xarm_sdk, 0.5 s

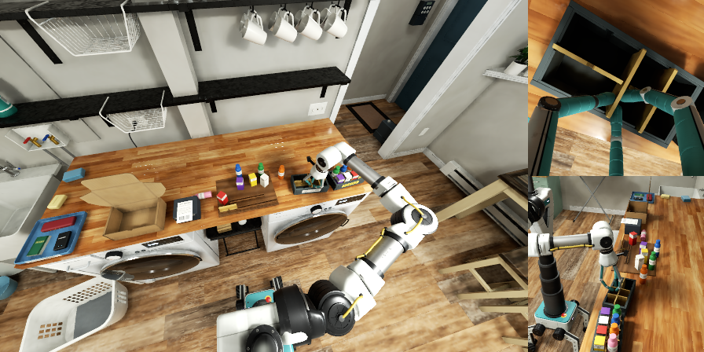R 568 -390 1093, 21 -4 -98, -8 -100 2, 7, tips 0 -7 200, 10 6 199, -9 6 199. Camera 57 -24 1935, 59 -10 -80, -18 -98 -1
arm.set_servo_cartesian([568.1, -389.5, 1093.0, 178.9, -12.3, -4.5])
arm.set_gripper_position(32)
arm.move_thumb(0.0, -6.9, 199.5)
arm.move_index(9.9, 5.5, 199.5)
arm.move_middle(-9.2, 5.9, 199.4)

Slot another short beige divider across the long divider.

arm.set_servo_cartesian([567.5, -389.4, 1092.0, 178.9, -12.3, -4.4])
arm.set_gripper_position(0)
arm.move_thumb(0.0, -4.0, 199.5)
arm.move_index(9.9, 6.1, 200.0)
arm.move_middle(-9.2, 5.9, 199.9)
